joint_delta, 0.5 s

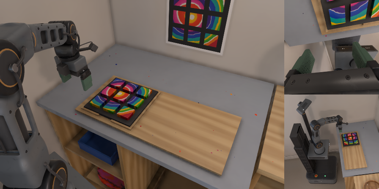R joints -36 1 110 0 69 27, 359 216 162, 0 0 -100, 15 -99 0, 94. Torso joints 361. Base. Camera 24 -393 636, 57 51 -65, 63 -77 -5

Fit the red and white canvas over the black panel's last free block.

done
